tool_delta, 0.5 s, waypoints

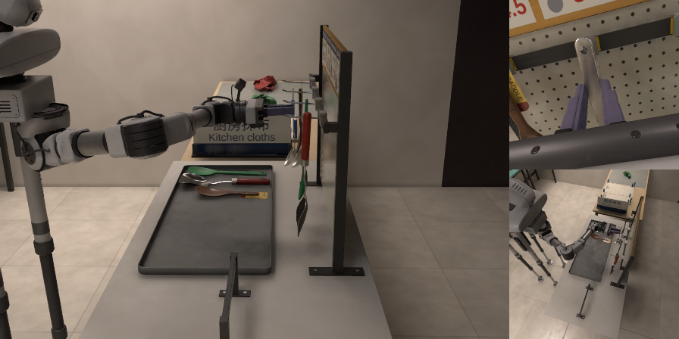R 93 375 1554, 100 -5 -5, -5 0 -100, 18. Base. Camera 686, 0 34 94, 100 1 0

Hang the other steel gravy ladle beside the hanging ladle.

R500500500500500500524 B500500500
